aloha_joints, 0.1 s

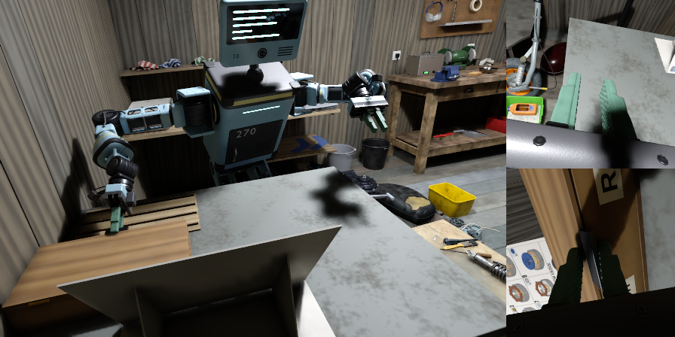R joints 120 107 -105 114 -145 29 146, 468 -623 81, 81 -26 -52, -51 11 -85, 19. L joints 119 48 -72 114 -130 63 53, 633 163 264, 83 -29 -47, -33 -94 1, 22. Torso joints 363. Base. Camera 1261 -553 558, -83 38 -42, 44 89 -7
[2.075, 0.845, -1.261, 1.991, -2.266, 1.101, 0.920, 0.20, 2.086, 1.874, -1.824, 1.992, -2.526, 0.506, 2.541, 0.17, 0.363, 0.000, 0.000, 0.000]

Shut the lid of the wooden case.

[2.075, 0.846, -1.261, 1.991, -2.266, 1.101, 0.920, 0.20, 2.088, 1.873, -1.829, 1.991, -2.534, 0.504, 2.547, 0.17, 0.363, 0.000, 0.000, 0.000]
